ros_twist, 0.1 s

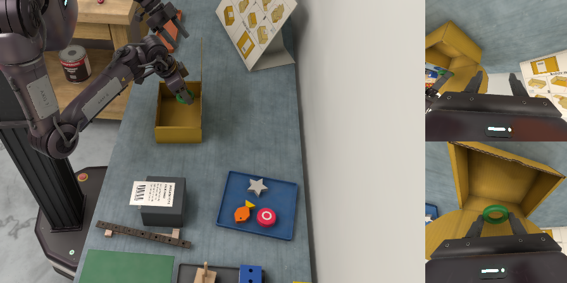R 417 -12 129, 41 10 -91, -26 97 -1, 56. L 408 232 158, 60 -40 -70, 56 83 0, 60. Base. Camera 405 -955 1020, 7 64 -77, 100 -8 2

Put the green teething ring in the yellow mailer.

right_twist: {linear: {x: 0.051, y: 0.165, z: -0.110}, angular: {x: -0.02, y: 0.00, z: 0.13}}
right_gripper: {position: 0.046}
left_twist: {linear: {x: 0.000, y: 0.000, z: 0.000}, angular: {x: 0.00, y: 0.00, z: 0.00}}
left_gripper: {position: 0.060}
cmd_vel: {linear: {x: 0.000, y: 0.000}, angular: {z: 0.00}}
